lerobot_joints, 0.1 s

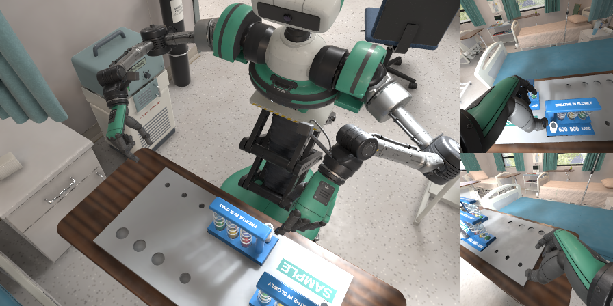R joints 43 71 -23 108 100 -57 26, 523 -234 1004, -7 63 -78, 99 15 3, 34, tips 15 13 125, 15 80 126, 6 44 74, -10 40 66, -21 39 60. L joints 73 64 -38 116 69 -79 68, 542 212 1082, 14 -44 -89, -97 -26 -3, 40, tips 15 -9 124, 15 -84 126, 6 -43 74, -10 -40 66, -22 -39 59. Torso joints 213. Base. Camera 905 310 1742, -53 -34 -78, -54 84 0
{"right_j1.pos": 43.4, "right_j2.pos": 71.4, "right_j3.pos": -23.4, "right_j4.pos": 108.0, "right_j5.pos": 100.0, "right_j6.pos": -57.1, "right_j7.pos": 26.2, "right_grip.pos": 36, "right_thumb_x.pos": 14.7, "right_thumb_y.pos": 12.8, "right_thumb_z.pos": 124.5, "right_index_x.pos": 14.6, "right_index_y.pos": 80.5, "right_index_z.pos": 125.8, "right_middle_x.pos": 6.0, "right_middle_y.pos": 43.5, "right_middle_z.pos": 73.7, "right_ring_x.pos": -10.1, "right_ring_y.pos": 40.3, "right_ring_z.pos": 66.4, "right_little_x.pos": -21.3, "right_little_y.pos": 38.9, "right_little_z.pos": 59.7, "left_j1.pos": 72.5, "left_j2.pos": 63.8, "left_j3.pos": -38.4, "left_j4.pos": 116.5, "left_j5.pos": 68.6, "left_j6.pos": -79.0, "left_j7.pos": 67.7, "left_grip.pos": 41, "left_thumb_x.pos": 14.8, "left_thumb_y.pos": -8.9, "left_thumb_z.pos": 124.3, "left_index_x.pos": 15.3, "left_index_y.pos": -83.9, "left_index_z.pos": 125.5, "left_middle_x.pos": 6.0, "left_middle_y.pos": -43.4, "left_middle_z.pos": 73.9, "left_ring_x.pos": -9.8, "left_ring_y.pos": -40.0, "left_ring_z.pos": 65.7, "left_little_x.pos": -21.6, "left_little_y.pos": -39.4, "left_little_z.pos": 59.4, "t1.pos": 213.5, "forward.pos": 0.0, "left.pos": 0.0, "turn_left.pos": 0.0}

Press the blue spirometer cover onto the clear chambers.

{"right_j1.pos": 43.4, "right_j2.pos": 71.4, "right_j3.pos": -23.5, "right_j4.pos": 108.0, "right_j5.pos": 100.0, "right_j6.pos": -57.1, "right_j7.pos": 26.2, "right_grip.pos": 36, "right_thumb_x.pos": 14.6, "right_thumb_y.pos": 12.9, "right_thumb_z.pos": 124.5, "right_index_x.pos": 14.4, "right_index_y.pos": 81.0, "right_index_z.pos": 125.8, "right_middle_x.pos": 6.1, "right_middle_y.pos": 44.3, "right_middle_z.pos": 73.1, "right_ring_x.pos": -10.3, "right_ring_y.pos": 40.7, "right_ring_z.pos": 65.5, "right_little_x.pos": -21.0, "right_little_y.pos": 38.8, "right_little_z.pos": 59.7, "left_j1.pos": 67.5, "left_j2.pos": 71.2, "left_j3.pos": -33.5, "left_j4.pos": 117.8, "left_j5.pos": 73.2, "left_j6.pos": -72.7, "left_j7.pos": 71.5, "left_grip.pos": 41, "left_thumb_x.pos": 14.7, "left_thumb_y.pos": -9.0, "left_thumb_z.pos": 124.3, "left_index_x.pos": 15.3, "left_index_y.pos": -84.0, "left_index_z.pos": 125.5, "left_middle_x.pos": 5.7, "left_middle_y.pos": -43.7, "left_middle_z.pos": 73.6, "left_ring_x.pos": -9.9, "left_ring_y.pos": -40.7, "left_ring_z.pos": 65.3, "left_little_x.pos": -21.5, "left_little_y.pos": -38.7, "left_little_z.pos": 58.7, "t1.pos": 213.5, "forward.pos": 0.0, "left.pos": 0.0, "turn_left.pos": 0.0}
